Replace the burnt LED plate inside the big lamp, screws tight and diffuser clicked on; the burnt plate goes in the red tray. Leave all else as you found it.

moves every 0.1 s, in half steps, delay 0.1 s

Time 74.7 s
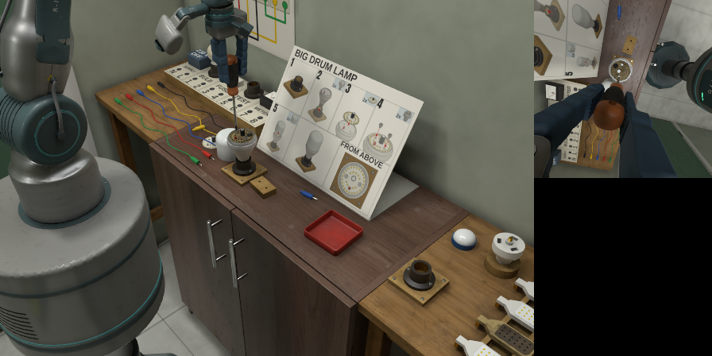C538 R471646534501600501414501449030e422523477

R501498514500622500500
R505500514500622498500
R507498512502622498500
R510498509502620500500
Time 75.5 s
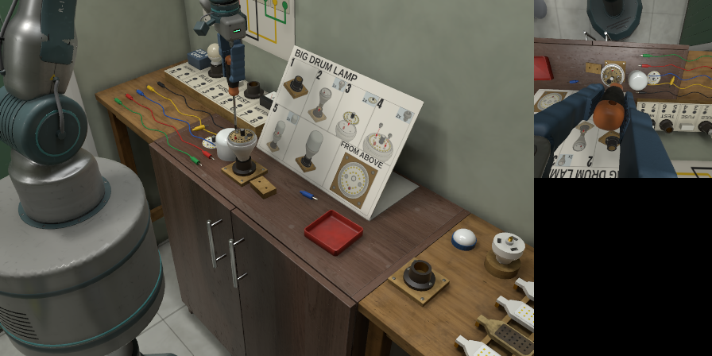C538 R475646539500600500468500595030e425526480

R512498493500622498500
R511498489500622500500
R509498486500622500500
R507498484498622498500
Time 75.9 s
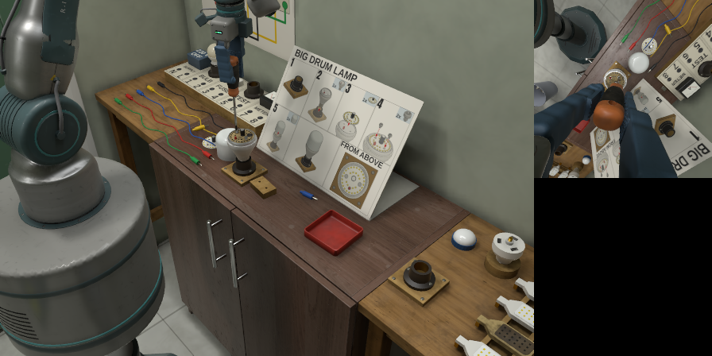C538 R478646538500600500554500584030e427526481

R503496484498618498500
R499496486498600500500
R499498488498574500500
R498506492498542500500
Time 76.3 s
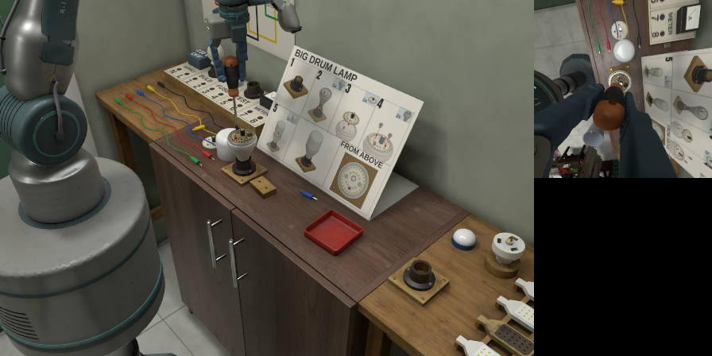C538 R479646535500600500598500517030e427526479

R496510496
R496508500500502500500
hold
hold
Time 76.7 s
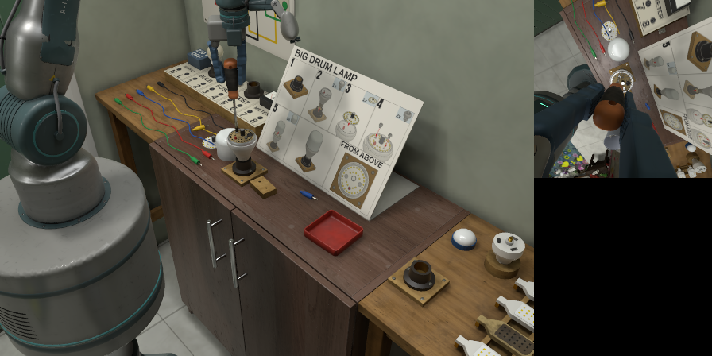C538 R479648534499600499600501498030e428526480

R500502508500452500500
R501502516502402500500
R497502520502380500500
R491500518504378500500
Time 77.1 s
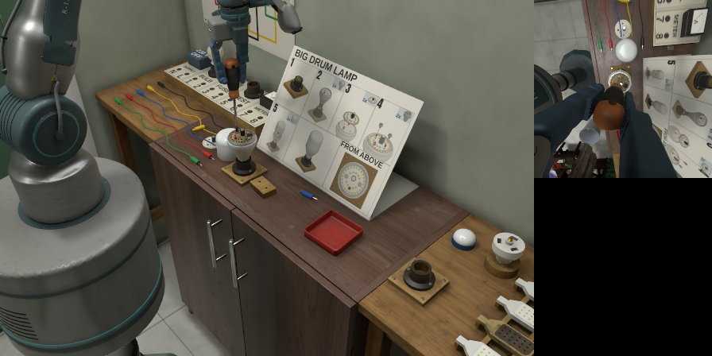C538 R479648536499600498591502541030e428527481

R487500513504378500500
R483500511504378500500
R482500509504380502500
R480500505504380502500
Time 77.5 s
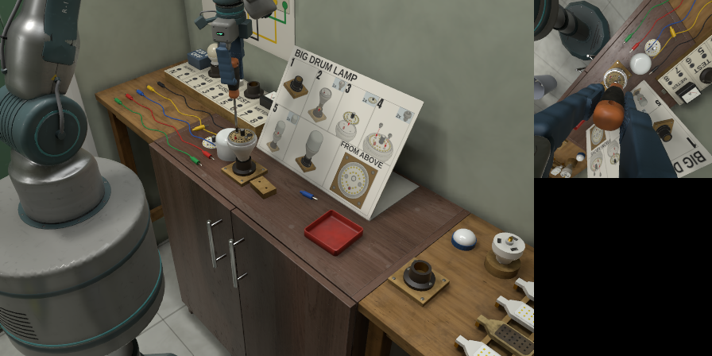C538 R477648539501600498527502596030e427527482

R478500501504378504500
R478500497502378504500
R480500493502378504500
R483500489502380504500
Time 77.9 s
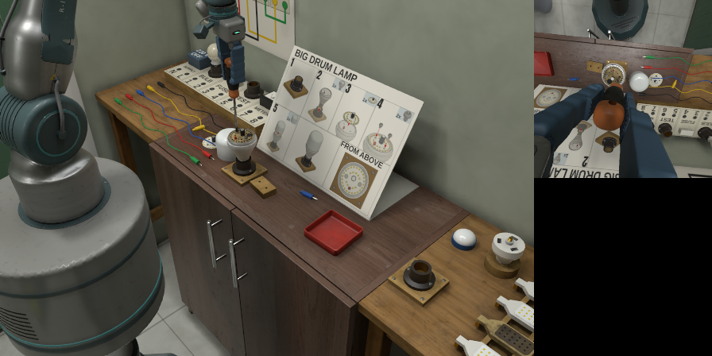C538 R473648539502600499443502582030e425526481

R485500485502380504500
R487500483500380504500
R491500482498380504500
R495500480498380504500
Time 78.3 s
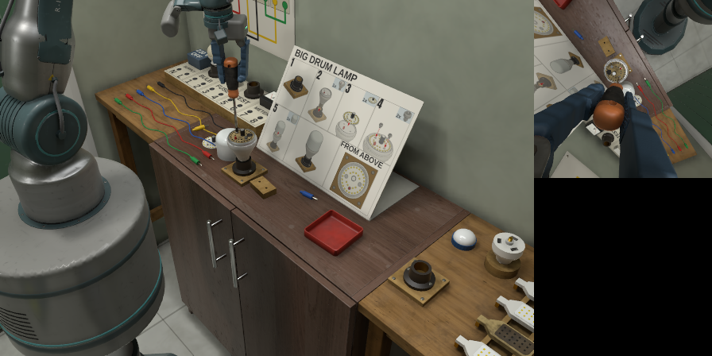C538 R471647536502600501400502510030e423524479

R499500480498380504500
R503500480498380502500
R507500482496380502500
R511500485496380500500
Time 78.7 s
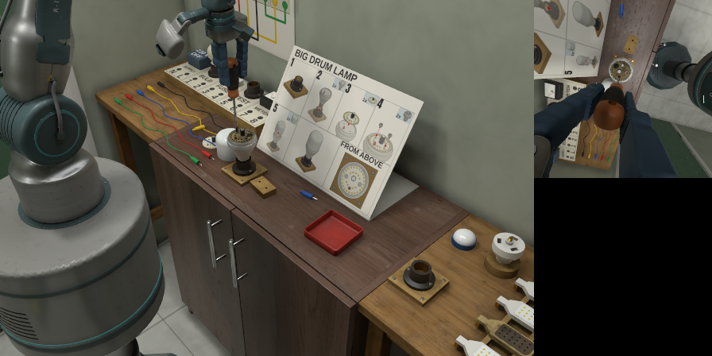C538 R472647532500600502437502422030e423524476

R513500489496380500500
R512500491498390500500
R506492496
R496484500498502498500
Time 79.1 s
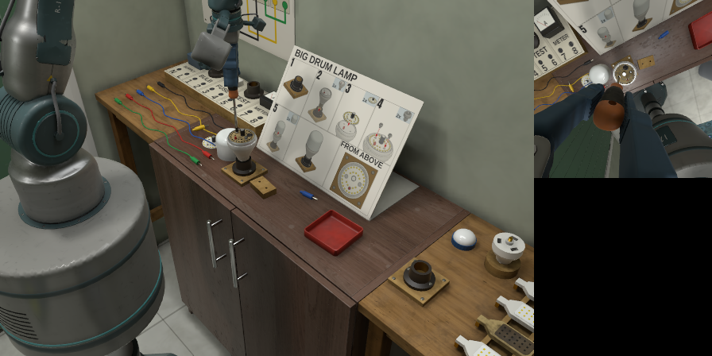C538 R475647531498600501501502400030e425524476

R486484503496562498500
R482490505498600498500
R486496509500618500500
R487498511502622500500
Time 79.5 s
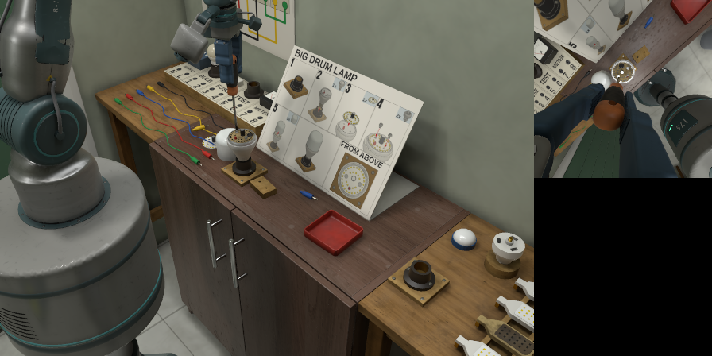C538 R473645532500600500453500412030e423523476

R491498514502622500500
R493498514500620500500
R497498516500620500500
R499498516502622500500
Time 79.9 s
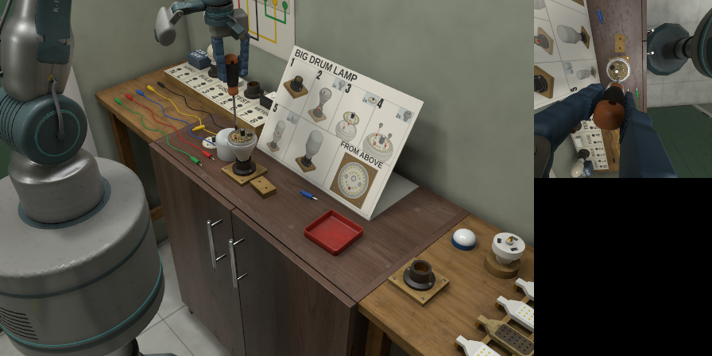C538 R471646535500600500402500480030e423524477

R503498514502622500500
R507498510502622500500
R512498509500622500500
R514496507500622498500
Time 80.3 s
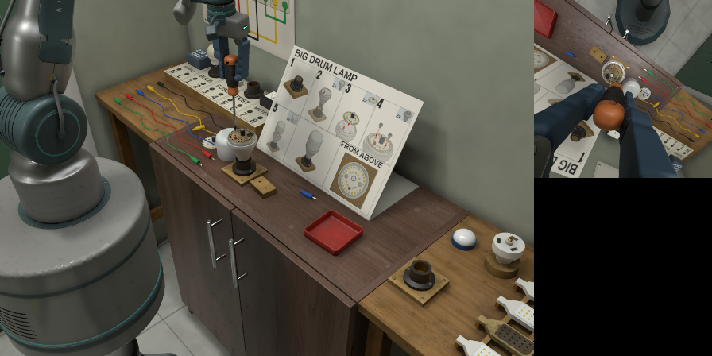C538 R473646538500600500423500564030e424525479

R514498503500622498500
R512498499500622498500
R512498497500622498500
R514496493500622498500
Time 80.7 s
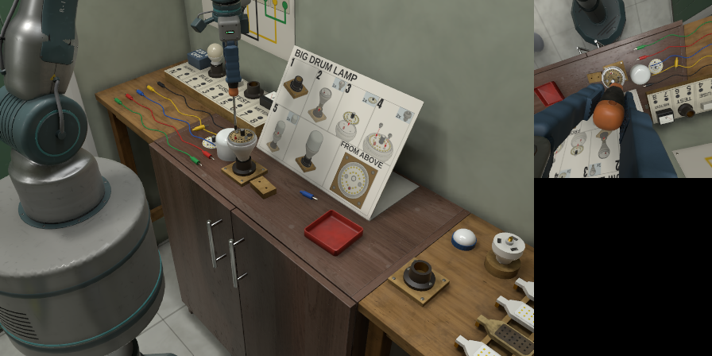C538 R476646539500600500501500600030e426526481

R513498489500622498500
R509498484498622500500
R505498484498620500500
R503498484498618498500
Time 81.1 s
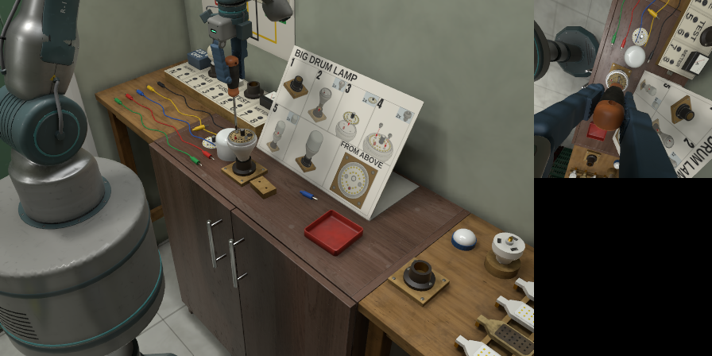C538 R478646537500600499579501562030e427526480

R501498486498600498500
R499498488500574500500
R496504492500540500500
R496508496500516500500
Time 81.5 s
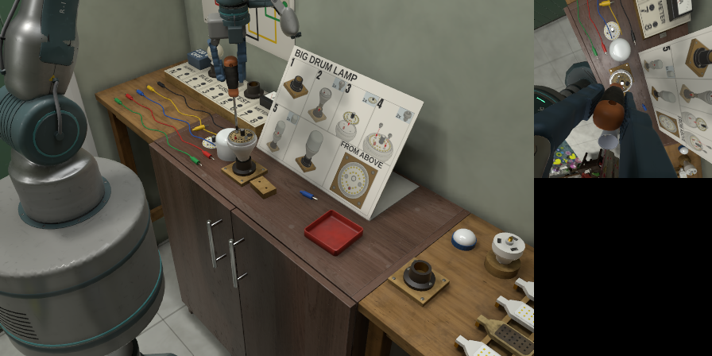C538 R479646534500600500600500502030e427526479

R496508500
R498502500
hold
hold
R500502508500452500500
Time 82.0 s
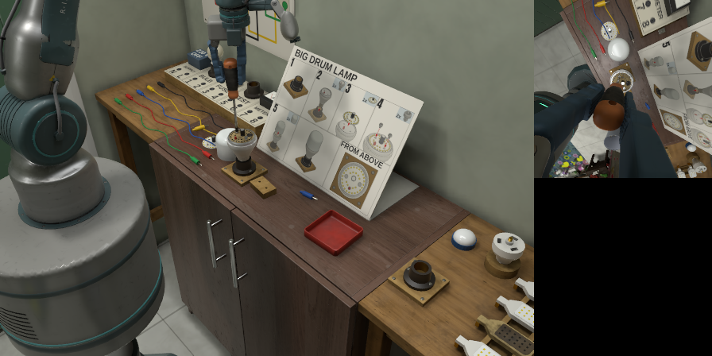C538 R479647534499600499600501498030e428526479

R501502518500402500500
R497500520500380500500
R491500518504380500500
R487500513506378500500
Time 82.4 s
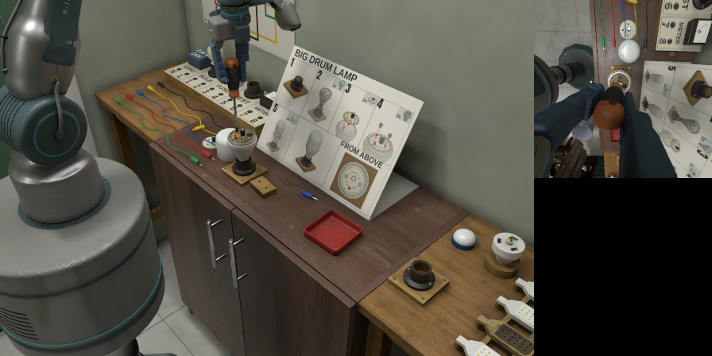C538 R479647537499600497586502551030e428527482

R483500511504378500500
R482500509504378502500
R480500505504378502500
R480500499504378504500
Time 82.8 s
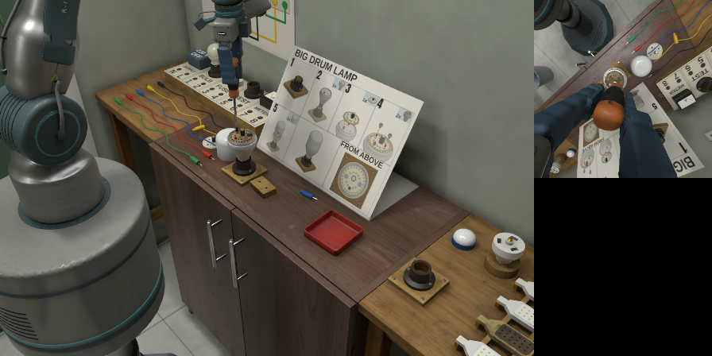C538 R476647539502600497516502599030e427527482

R478500497502380504500
R480500493502380504500
R481500489502378504500
R485500485502380504500
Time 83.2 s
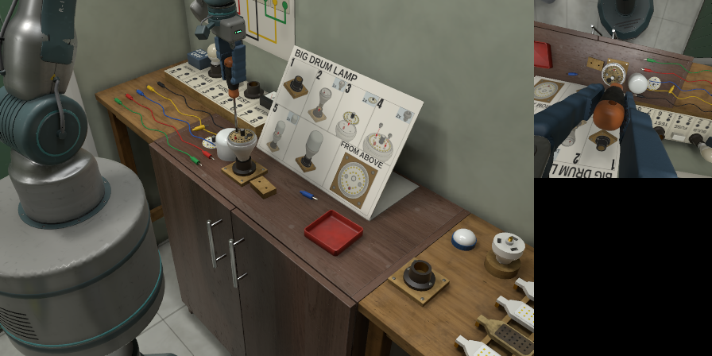C538 R473647539503600499435502576030e424525481

R487500483500380504500
R491500482498380504500
R495500480498380504500
R499500480498380504500
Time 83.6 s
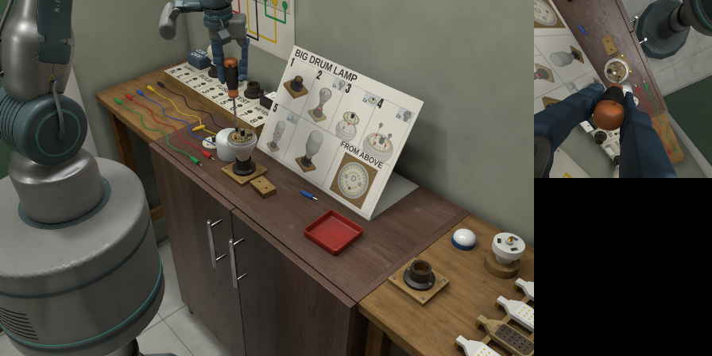C538 R471647536502600501400502499030e423524478

R503500480498380502500
R507500482496380502500
R511500485496380500500
R513500489496380500500
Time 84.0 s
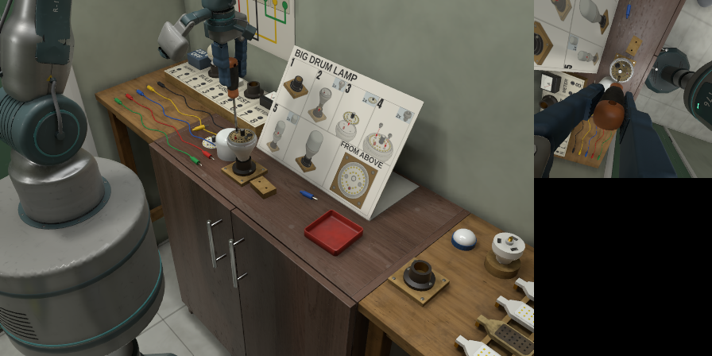C538 R472647532500600502437502422030e423523476

R512500491498390498500
R506492496
R496484500496502498500
R488484503496562498500
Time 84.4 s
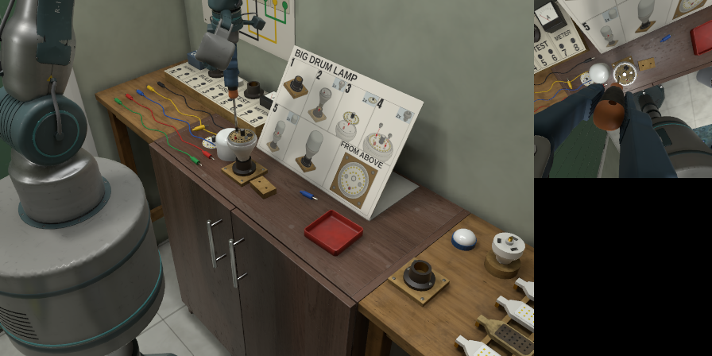C538 R475647531499600501501501400030e424524476

R484490505500600498500
R486496509502618500500
R487498511502622502500
R491498514500622502500
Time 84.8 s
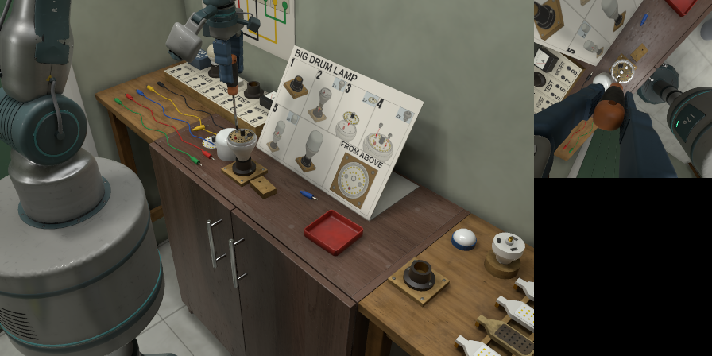C538 R472645532500600501444501417030e423523476

R493498514500622500500
R495498516500622500500
R499498516502622500500
R503498514502622500500
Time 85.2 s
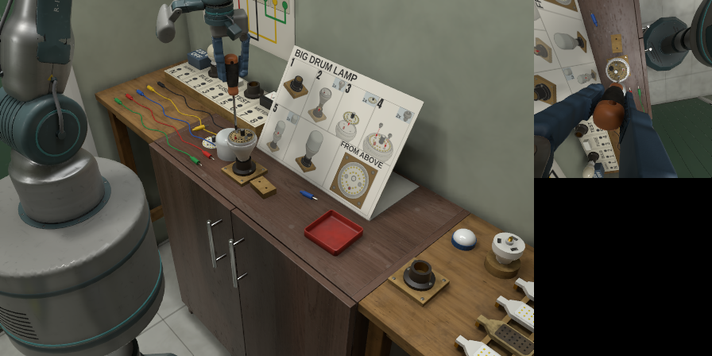C538 R471645536500600500400500491030e423524478

R507498510502622498500
R510498509500620498500
R512496507500620500500
R514498503500622500500
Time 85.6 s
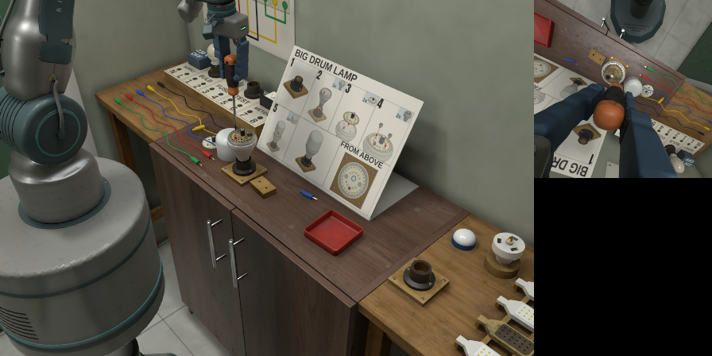C538 R473646538501600500430500572030e424525480

R514498499500622498500
R514498495500622498500
R512496493500622498500
R513498489500622498500
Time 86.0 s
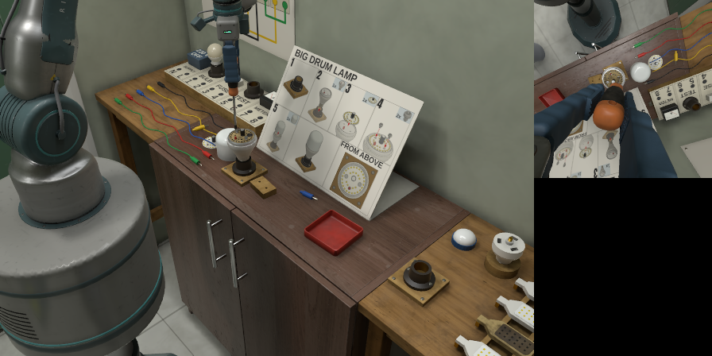C538 R476646539500600500512500599030e426526481

R509498486498622498500
R505498484498622500500
R503498484498618500500
R501498484498600500500
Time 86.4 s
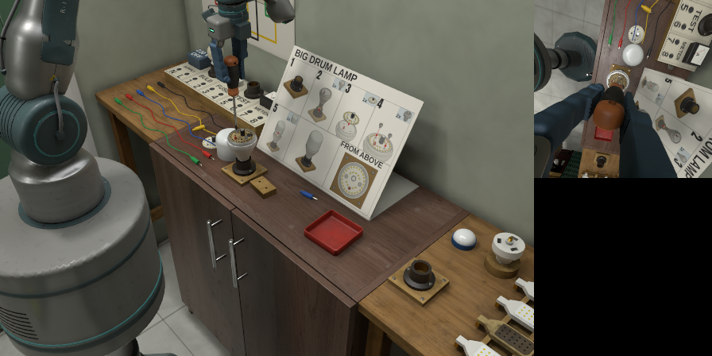C538 R479646537500600499585500553030e427526480

R499498488498574500500
R496504494500542500500
R496510498
hold
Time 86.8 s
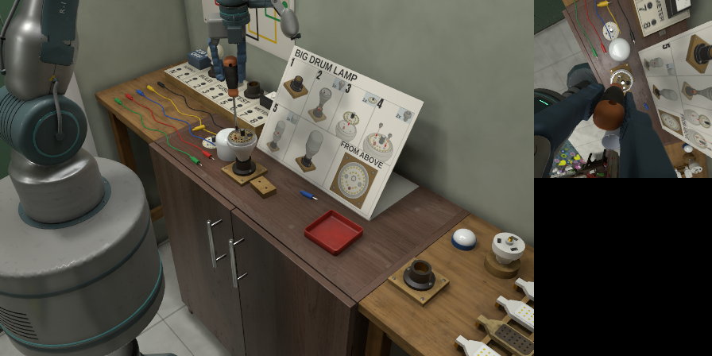C538 R479646534499600499600501500030e427526479

R498502500500500500500
hold
hold
R500502508500450500500
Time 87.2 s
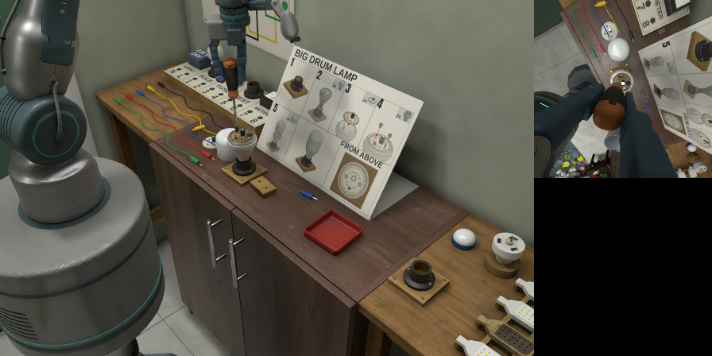C538 R479647534499600499600501498030e428526480

R501502516500402500500
R497502520502380500500
R491500518504380500500
R485500513506378500500
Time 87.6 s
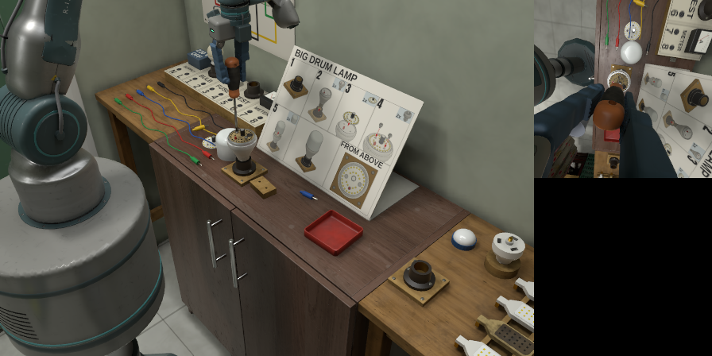C538 R479647537499600497580502560030e428527482

R483500511504378500500
R482500509504378502500
R480500505504380502500
R480500501504380504500
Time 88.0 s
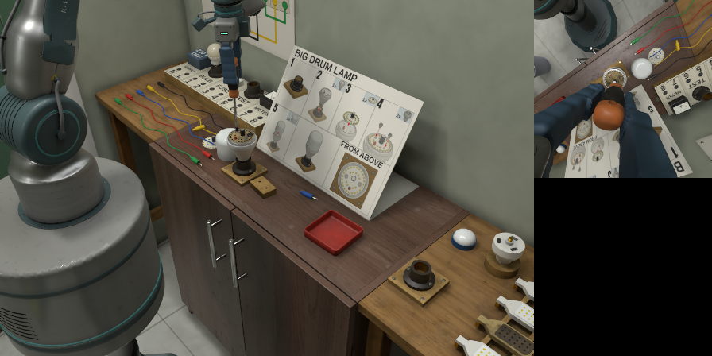C538 R476647539501600498505502600030e427527482

R478500497504378504500
R480500493502378504500
R481500489502378504500
R485500485500380504500
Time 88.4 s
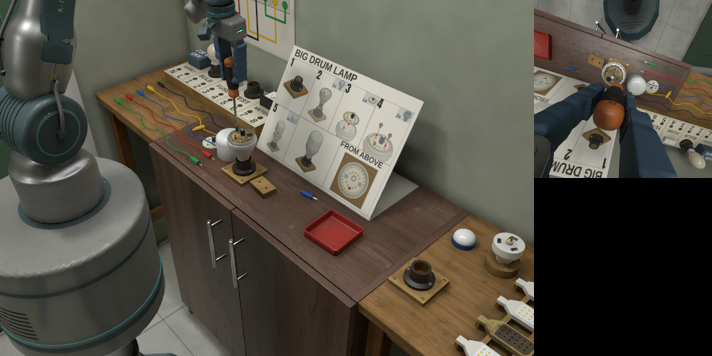C538 R473647538503600499427502568030e424525481

R487500483500380504500
R491500482500380504500
R495500480498378504500
R499500480498378504500
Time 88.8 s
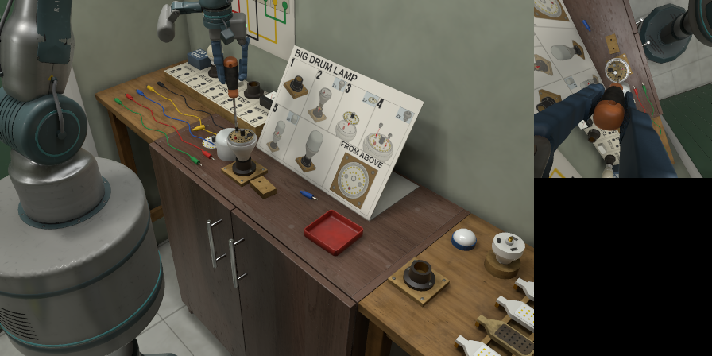C538 R471647535502600502401502488030e423524478

R503500480496380502500
R507500482496380502500
R511500485496380502500
R513500489496380500500
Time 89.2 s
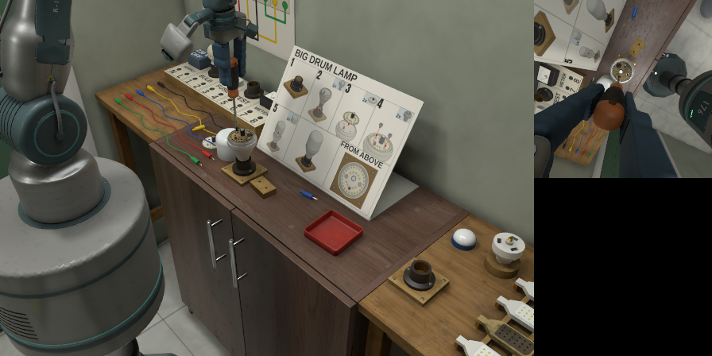C538 R473647532500600502446501416030e423523476

R512500491498390498500
R504492494
R496484500498500498500
R488484503496560498500
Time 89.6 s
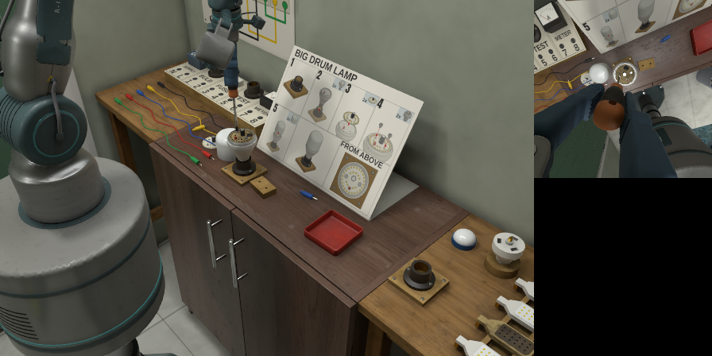C538 R475647531499600501501501400030e425524476

R484490507498600500500
R486496509500618500500
R487498511502622500500
R489498511502622500500
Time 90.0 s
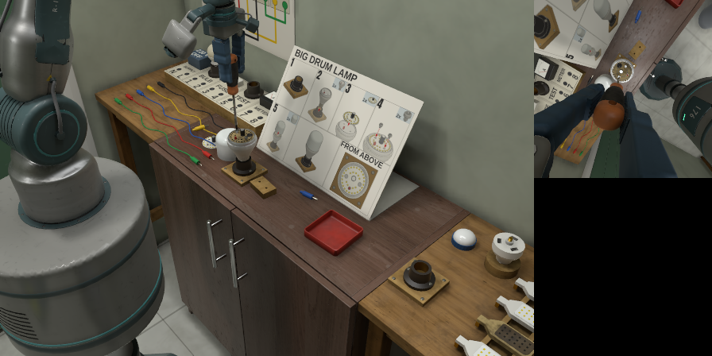C538 R472645533500600500435500424030e423523476

R493498514502622502500
R497498516500622502500
R501498514500622500500
R503498514500620498500
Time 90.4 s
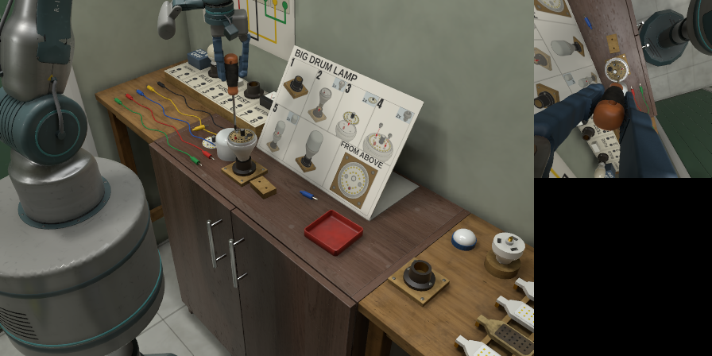C538 R471645536500600500400500503030e423524478

R505498512502620498500
R510498509502622498500
R514496507500622498500
R514496503500622500500
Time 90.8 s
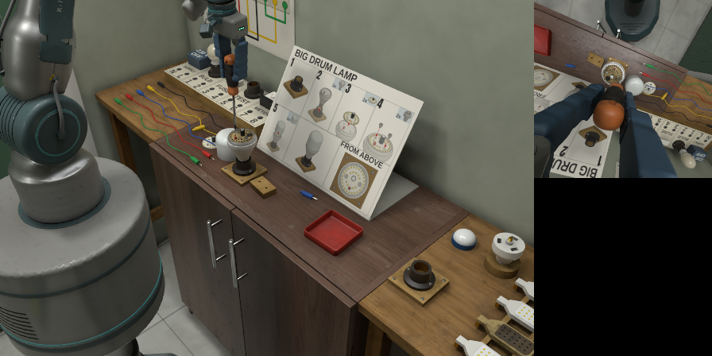C538 R473645539501600500439500579030e424525479

R514498499500622500500
R514498495500622498500
R512498493500622498500
R511498489500622498500
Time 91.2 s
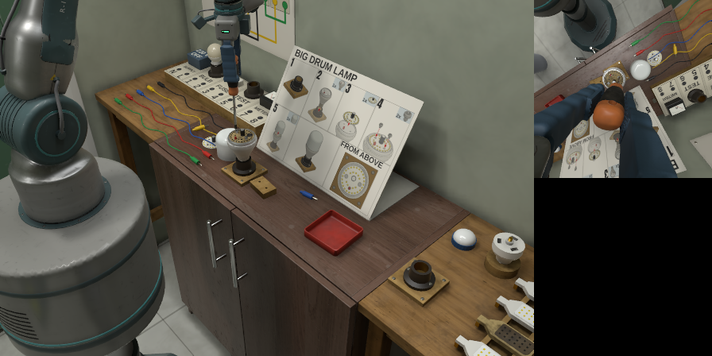C538 R477645539500600500523500597030e426526481

R509498486498622498500
R505498484498622500500
R503498484498618500500
R501498484500598498500
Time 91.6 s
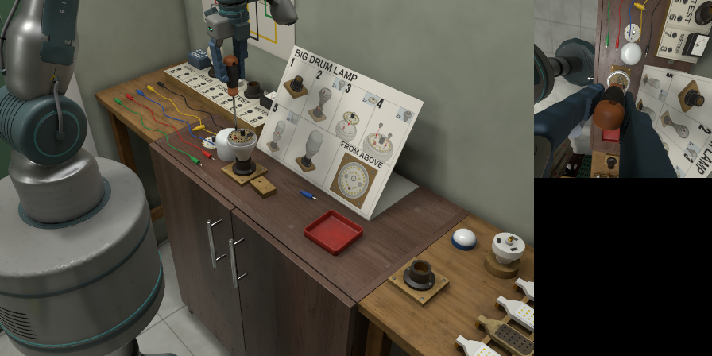C538 R479646536499600499590501543030e427526480

R499498488498574498500
R496504492498542500500
R496510498
R498508500500502500500
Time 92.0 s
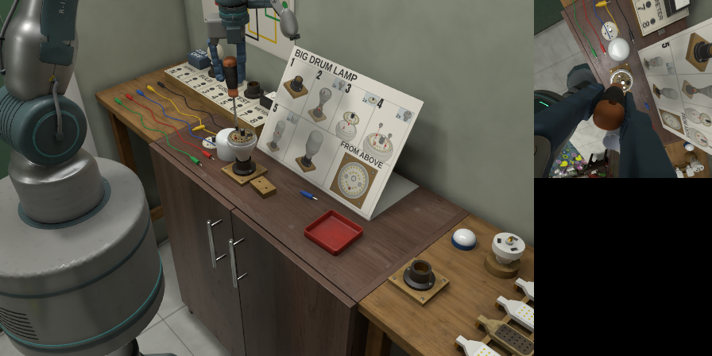C538 R479647534500600499600500499030e427526479

R498502498
hold
hold
R500502508500452500500
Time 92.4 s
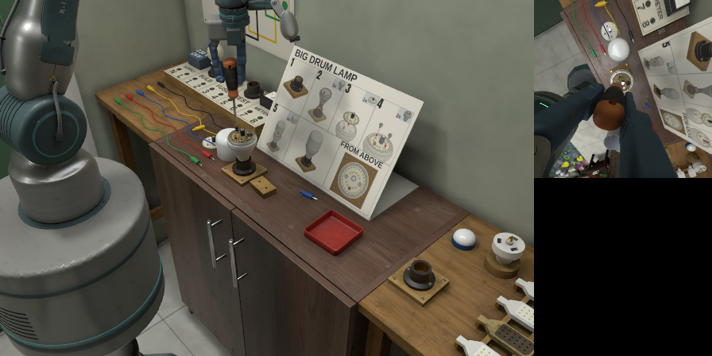C538 R479647534499600499600501499030e427526479

R501502518500402500500
R497502520500380500500
R493500518504378500500
R487500513506378500500
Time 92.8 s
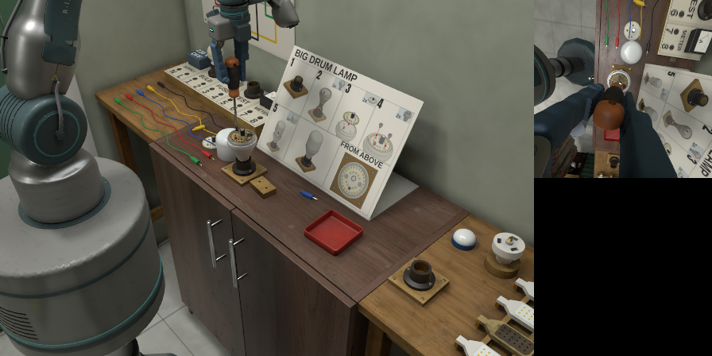C538 R479647537500600497580502560030e428527482

R483500511504378500500
R482500509504378502500
R480500505504378502500
R478500501504380504500
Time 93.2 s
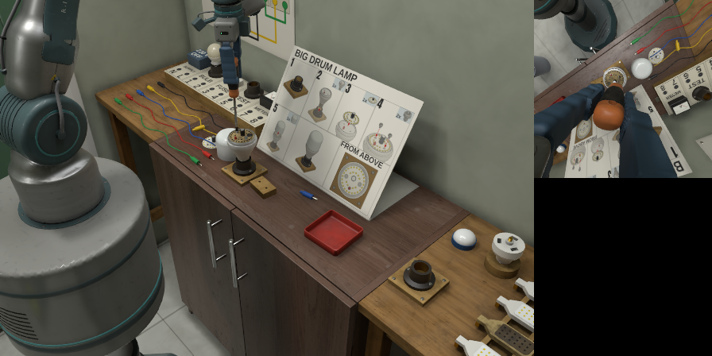C538 R476647539501600498505502600030e427527482

R478500497502380504500
R480500493502378504500
R481500489502378504500
R485500485502378504500
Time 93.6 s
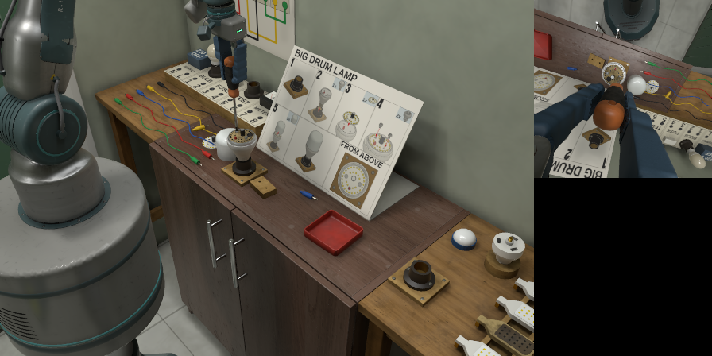C538 R473647538503600500427502568030e424525481

R487500483500380504500
R491500482498380504500
R495500480498378504500
R499500480498378504500
